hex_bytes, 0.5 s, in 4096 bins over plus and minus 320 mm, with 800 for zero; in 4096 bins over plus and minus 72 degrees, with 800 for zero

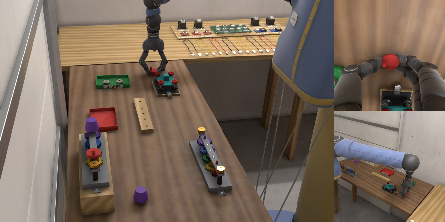R -52 890 1965, 0 100 0, 98 0 19, 35, tips 0 -28 176, 15 30 178, -15 29 178. Base. Camera 915, 1 50 87, 100 -2 0

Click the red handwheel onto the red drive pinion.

7F080276E800800800DF48008457D18007C47E48007BE7E0800800800
